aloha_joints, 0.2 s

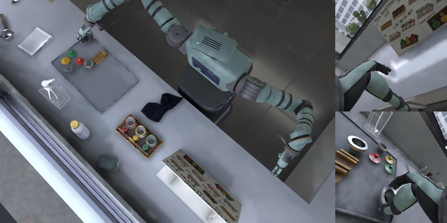R joints 86 121 -109 82 138 -32 -11, 382 -700 38, 0 0 -100, 94 -35 0, 47, tips 13 9 105, 18 68 105, 3 70 105. L joints -35 57 80 124 117 -109 48, 253 562 145, 0 0 -100, -94 -34 0, 81, tips 13 10 103, 18 -89 104, 3 -89 105. Torso joints 170. Base. Camera 781 306 1479, -26 -22 -94, -68 73 2
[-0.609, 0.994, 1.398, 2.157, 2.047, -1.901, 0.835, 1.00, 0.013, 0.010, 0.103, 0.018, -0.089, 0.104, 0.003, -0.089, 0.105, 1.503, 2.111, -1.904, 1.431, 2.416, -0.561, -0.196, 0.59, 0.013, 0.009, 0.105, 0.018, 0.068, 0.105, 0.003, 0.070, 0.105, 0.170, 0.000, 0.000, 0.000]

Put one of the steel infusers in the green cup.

[-0.609, 0.993, 1.398, 2.156, 2.048, -1.901, 0.834, 1.00, 0.013, 0.010, 0.103, 0.018, -0.089, 0.104, 0.003, -0.089, 0.105, 1.496, 2.125, -1.869, 1.442, 2.390, -0.587, -0.159, 0.40, 0.014, 0.021, 0.104, 0.017, 0.061, 0.104, 0.003, 0.066, 0.104, 0.170, 0.000, 0.000, 0.000]
